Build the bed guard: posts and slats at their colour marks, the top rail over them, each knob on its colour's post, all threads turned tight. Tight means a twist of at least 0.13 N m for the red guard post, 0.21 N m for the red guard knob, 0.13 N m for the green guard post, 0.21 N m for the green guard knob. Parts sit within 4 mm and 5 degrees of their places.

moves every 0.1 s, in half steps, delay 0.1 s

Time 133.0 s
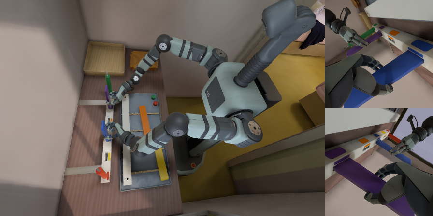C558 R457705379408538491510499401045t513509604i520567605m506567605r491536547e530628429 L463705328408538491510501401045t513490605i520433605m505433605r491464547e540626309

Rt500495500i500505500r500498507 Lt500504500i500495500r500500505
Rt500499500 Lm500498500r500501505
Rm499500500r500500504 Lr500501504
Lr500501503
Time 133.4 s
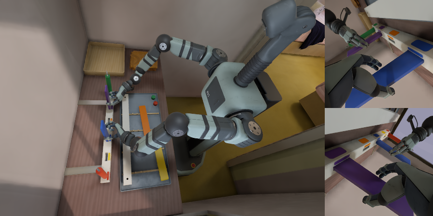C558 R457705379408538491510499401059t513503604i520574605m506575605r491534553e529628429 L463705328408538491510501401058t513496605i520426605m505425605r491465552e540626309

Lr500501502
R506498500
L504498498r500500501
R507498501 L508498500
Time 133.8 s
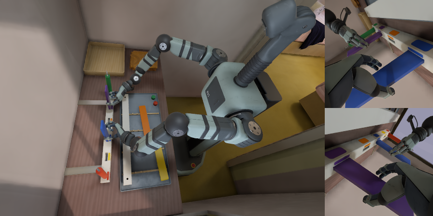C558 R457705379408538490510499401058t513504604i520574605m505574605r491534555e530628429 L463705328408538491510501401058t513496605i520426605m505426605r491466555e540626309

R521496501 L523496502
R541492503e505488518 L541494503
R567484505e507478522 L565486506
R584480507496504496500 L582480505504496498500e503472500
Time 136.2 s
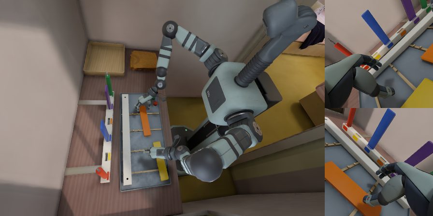C558 R511714372503595468404493472058t513504604i520574605m505574605r491534555e536619445 L527711305484596523599514508058t513496605i520426605m505426605r491466555e554607269

R512554478 L554550471521482486500
R506538484499502499500 L546552474510492493500
R504520493 L536546482503498497500
L526534489
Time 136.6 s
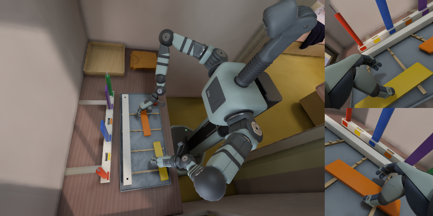C558 R514724367508592463402499478058t513504604i520574605m505574605r491534555e533628440 L538721300491593537597500523058t513496605i520426605m505426605r491466555e559618258

L517516497
L506504500
L501500501
hold
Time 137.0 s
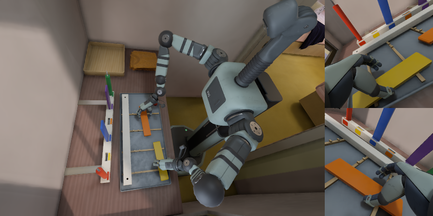C558 R514725367508592463402499478058t513504604i520574605m505574605r491534555e533629439 L542725298491593537597500523058t513496605i520426605m505426605r491466555e561624255

hold
hold
L503498503
R502500504 L502498504
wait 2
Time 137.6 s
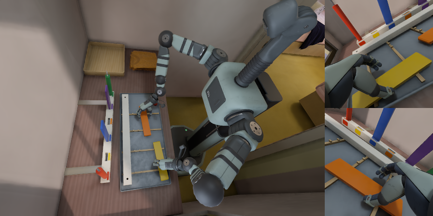C558 R514725367508592463402499478058t513504604i520574605m505574605r491534555e533629440 L542725298491593537597500523058t513496605i520426605m505426605r491466555e561624256

R501498501
hold
R501504499 L503504503
R503512494 L500512506501500501500
R505520491 L499520510
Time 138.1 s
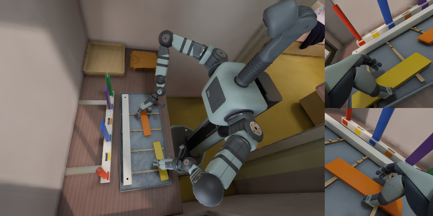C558 R514726367508592463402499478058t513504604i520574605m505574605r491534555e533629440 L542726298491593537597500523058t513496605i520426605m505426605r491466555e561625256

R505524488 L500524511
R504522490 L500522511
R504518493 L500518508
R504512496 L500512506
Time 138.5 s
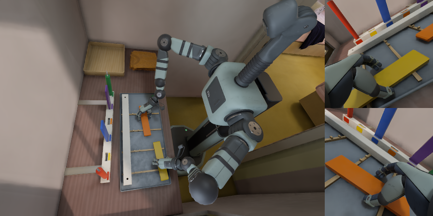C558 R515730365508592463402500478058t513504604i520574605m505574605r491534555e532633436 L541730300491592537597500523058t513496605i520426605m505426605r491466555e559630257

hold
hold
hold
Rt500504500i500496500m500497500 Lt500497500i500504500m500503500
R501500501t500506500i500495500m500495500 Lt500495500i500506500m500505500
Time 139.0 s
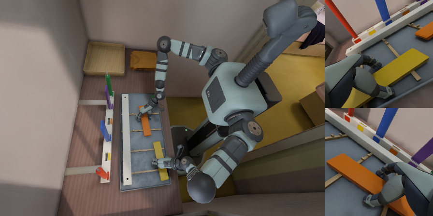C558 R515732364508592463402499478057t513504604i520574605m505574605r491534555e531635435 L541732301491592537597500523058t513496605i520426605m505426605r491466555e559632258

Ri500495500m500495500 Li500506500m500505500
Rt500505500i500495500m500495500 Lt500496500i500505500m500505500
Rt500505500i500495500m500495500 Lt500496500i500505500m500505500
Ri500495500m500495500 Lt500496500i500505500m500505500
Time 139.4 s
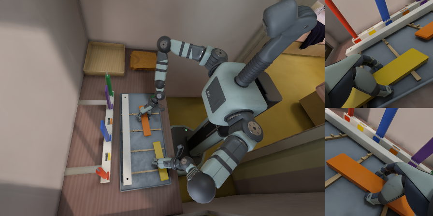C558 R515732364508592463402499478045t513510604i520568605m505568606r491534555e531635435 L541732301491592537597500523046t513491605i520433605m505432605r491466555e559632257

Rt499499500i499500500m500495500 Lt500496500i500505500m500505500
Rt500506500i499498500m500497499 Lt500501500i500499500m500505500
Rt501517498i499493499m500494498r500500498 Lt500494500i499502500m500502500
Rt502528494i499487498m500490497 Lt501482498i499507499m500506498r500500498
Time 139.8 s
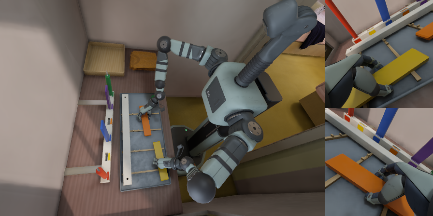C558 R515732364508592463402499478042t513511605i520566605m505565606r491534555e531635435 L541732301491592537597500523043t513491605i520435605m505436606r491466555e559632257

Rt502528493i499487497m500488496r500500498 Lt502472494i499513498m500510496
Rt502528493i499485497m500486496r500500498 Lt502472493i499513497m500512495r500500497
Rm500485496r500500498 Lt502472493i499515497m499515496
Rr500500498 Lm499515496r500500498
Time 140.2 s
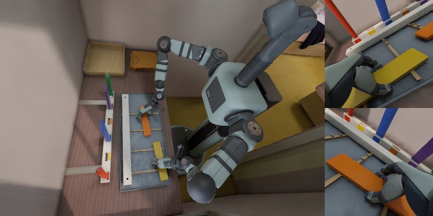C558 R515732364508592463402499478040t513513605i520565605m505565605r491534552e531635435 L541732301491592537597500523040t513488605i520436605m506436605r491466552e559632257

Rr500500498 Lr500500498
Lr500500498
Rt502528492m499486496r500501498
Lr500499498
hold
Rr500501498 L501500501
R501490501 L500492500r500499498
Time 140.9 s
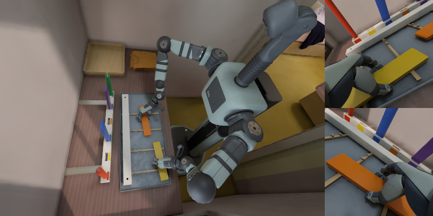C558 R515732364508592463402499478040t513513604i520565605m505565605r491535549e531635435 L541732301491592537597500523040t513488605i520436605m505436605r491465549e559632257

R501474501e502482510 L497476500
R501448501e502466515 L490452499
R501426501 L480432498
R493412499506494508500 L465422500493506505500
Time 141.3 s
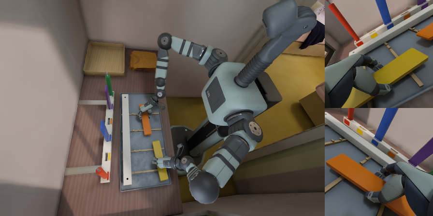C558 R515725364508592462402499478040t513513604i520565605m505565605r491536547e532631437 L539726301491592537597500523040t513488605i520436605m505436605r491464547e559626257

R479410494515484519500 L452424502483514512500
R464416489521474530500 L443436502472524518500
R458432486525470537500e505444474 L443456502465530523500
R457446487528468540500e503458473 L445472504463534525500
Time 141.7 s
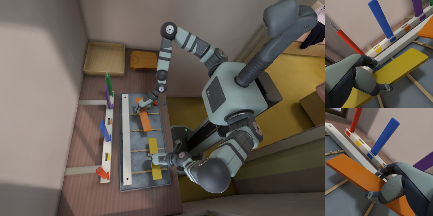C558 R509707363497596473407487465040t513513604i520565605m505565605r491536547e533615436 L528712300486596525599512510040t513488605i520436605m505436605r491464547e558608264

R457450487528468540500 L446478505463534525500
R456450486528468540500 L446478505461534527500
R458456486528468540500 L448478503461534527500
R457462487527468539500 L448478503464534527500
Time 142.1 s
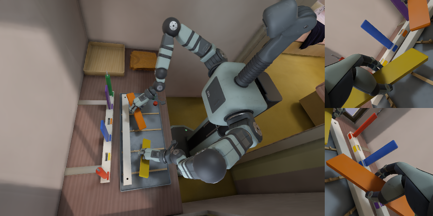C558 R499697360473596490424473441040t513513604i520565605m505565605r491536547e534606431 L516707300471596504593529480040t513488605i520436605m505436605r491464547e555605270

R456468489527468539500 L449480505463534525500
R459474489527468541500 L449482505463534525500
R459478489527468541500 L448482503463534525500
R457482490527468541500 L448480503461534527500
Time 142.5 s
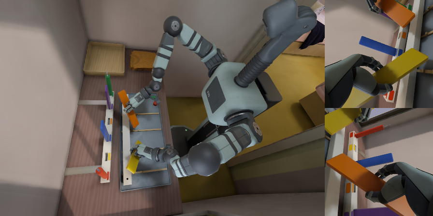C558 R489691358447585500449468420040t513513604i520565605m505565605r491536547e535602426 L504703301453587489578536449040t513488605i520436605m505436605r491464547e552605274

R457488490528468540500 L448480503461534527500
R457496490528468540500 L449480502463534525500
R456500492528468540500 L448482501463534525500
R456502492527468539500 L448482501464534527500
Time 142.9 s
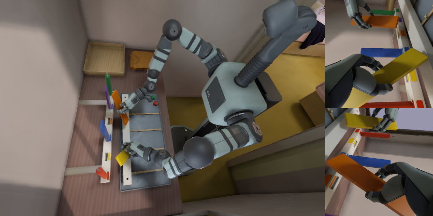C558 R478689356425566501478476406040t513513604i520565605m505565605r491536547e534602419 L492699301433572482555532423040t513488605i520436605m505436605r491464547e549607279

R456502492528466540500 L449482502464534527500
R453508492527468539500 L448480501461534527500
R450520492523474535500 L448480501461534527500
R454526493515482525500 L446488499464530524500
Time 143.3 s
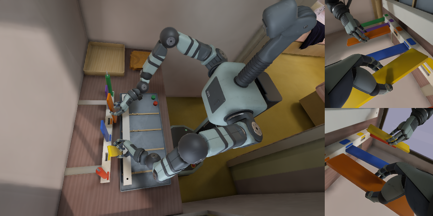C558 R469689354412547494502491400040t513513604i520565605m505565605r491536547e531608412 L481695301418555483532520407040t513488605i520436605m505436605r491464547e547610283

R466526496508490512500 L443502499470526521500
R482518499 L450514498478520515500
R493508502 L465520497
L483514498497502503500
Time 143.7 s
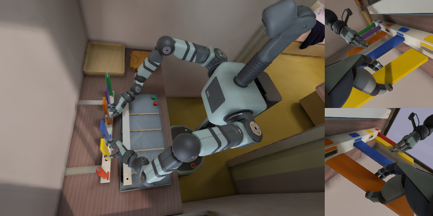C558 R461695352408537489511499401040t513513604i520565605m505565605r491536547e529617409 L468696301408538490511501401040t513488605i520436605m505436605r491464547e544617285

L496506499
hold
hold
hold
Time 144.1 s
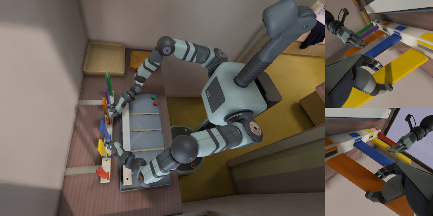C558 R461695352408537489511498401040t513513604i520565605m505565605r491536547e529617409 L466697300408537490511501401040t513488605i520436605m505436605r491464547e544621285

R503500503 L503500503
R503504503 L503504503
R501508501501500499500 L503508503
R501510501 L502508504500502497500
R501508501 L503508503
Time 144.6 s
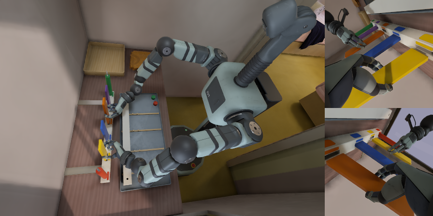C558 R460696352408538490511499401040t513513604i520565605m505565605r491536547e529618408 L466699301408538490511501401040t513488605i520436605m505436605r491464547e543622285

R501508501501500501500 L503508503
R503508500 L503508503
R504510501 L501508501
R503508503 L503508500
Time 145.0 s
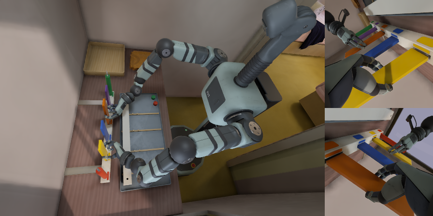C558 R460698352408538490511500401040t513513604i520565605m505565605r491536547e529620408 L466701301408539491510500401040t513488605i520436605m505436605r491464547e543624285

R501508501 L504508501
R503508500 L503508503
R504510501 L503510503
R501508501 L501510501
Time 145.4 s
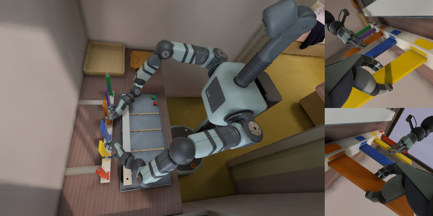C558 R461701352408538490511500401040t513513604i520565605m505565605r491536547e528622408 L466703301408539491510500401040t513488605i520436605m505436605r491464547e543626285

R501508501 L503508500
R503510503 L504508501
R504510501e499516504 L503508503
R503508500e499516504 L501508501
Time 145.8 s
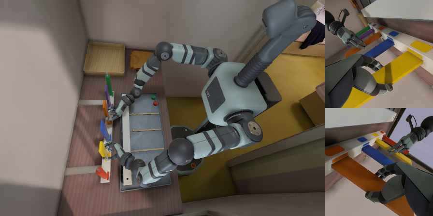C558 R461703352408538490511500401040t513513604i520565605m505565605r491536547e528624407 L466706301408539491510501401040t513488605i520436605m505436605r491464547e543628285

R501506501 L501508501
R501506501 L504506501
L504502501
hold
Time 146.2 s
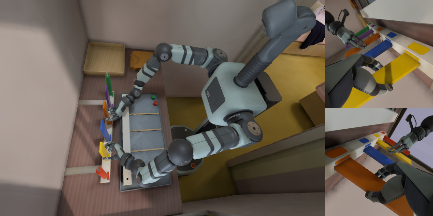C558 R460705352408538490511500401040t513513604i520565605m505565605r491536547e528626408 L466708301408539491510501401040t513488605i520436605m505436605r491464547e543630285

hold
Rt501515498i499492499m500493499 Lt501485498i499508499m500507498
R504498501t499500500i500499500m500499500 Lt499500500i500501500m500501500
Rt500499500i500501500m500501500 Lt500501500i500499500m500499500
hold
Rt500501500i500501500m500501500 Lt500499500i500499500m500499500
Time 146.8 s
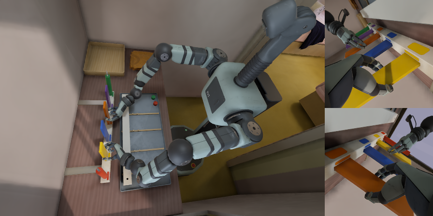C558 R461705352408538490511500401043t513511605i520566605m505566606r491536547e528626408 L466708301408539491510501401043t513491605i520435605m505435605r491464547e543630285

Rt500499500i500501500m500501500 Lt500501500i500499500m500499500
Rt500496500i500505500m500505500 Lt500504500i500495500m500495500
Rt500492500i500508500m500508500r500499504 Lt500507500i500492500m500492500r500501504
Rt500492500i500509500m500509500r500498505 Lt500507500i500491500m500491500r500502505
Rt499495500i500505500m500505500r500498506 Lt500504500r500502506
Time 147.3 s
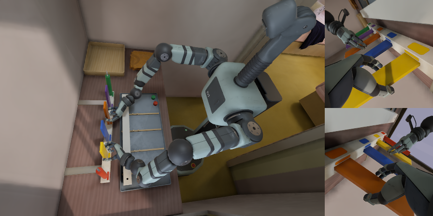C558 R461705352408538490511500401055t513505605i520573605m505573606r491535549e528626408 L466708301408539491510501401054t513495605i520428605m505429606r491465549e543630285

Rr500499504 Lr500501505
Rr500500503
Rt500501500 Lt500499500
L504498501
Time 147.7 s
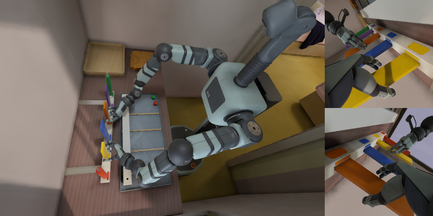C558 R461705352408538490511500401062t513502605i520576605m505576606r491534554e528626408 L466708301408539491510500401061t513498605i520424605m505424605r491467555e543630285

Rr500500501
R504498501 L504498501
R514498502 L511498502
R531496504 L528496505
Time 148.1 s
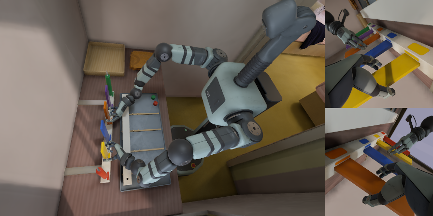C558 R461705352408538490511500401061t513503605i520576605m505576606r491534555e528626408 L466708301408539491510500401061t513497605i520424605m505424605r491466555e543630285

R554490506 L550490505
R575480510499502499500 L568484509
R577480517490508490500 L572482507507494495500
R553488528478518477500e501482537 L564484502522484485500
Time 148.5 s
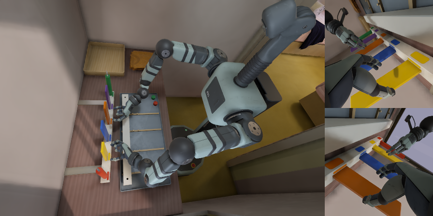C558 R473702354408539491510499400061t513503605i520576605m505576606r491534556e529621408 L477706302408539491511501401061t513497605i520424605m505424605r491466555e543626285

R527496533469526466500e501492552 L544490497533476479500
R510502534466530460500 L524496495539474476500
R505504532466530460500 L512500492540472474500
R504504534465530462500 L512502490540470472500
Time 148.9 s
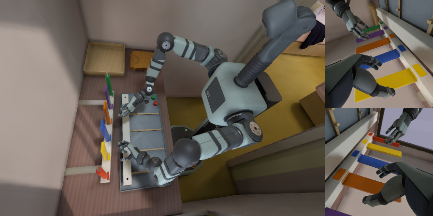C558 R478703361419559496488477403061t513503605i520576605m505576606r491534556e529618417 L485705301418556487529521407061t513497605i520424605m505424605r491466555e545621282

R504504534465530462500 L512500490539470473500
R504504534466530460500 L512500490540472474500
R504504534466530460500 L511500491540472474500
R504504534466530460500e512506555 L511502488541472473500
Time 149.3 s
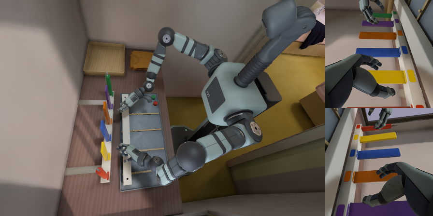C558 R479704367438578494459462417061t513503605i520576605m505576606r491534556e530617427 L488706299433574490553537424061t513497605i520424605m505424605r491466555e547617278

R504506534465530462500e512508552 L511500488541470473500
R504506537466530463500e513506545 L512502490539470473500
R504506537467530462500e514506540 L511502488539472473500
R503506535466530460500 L512502487540472474500
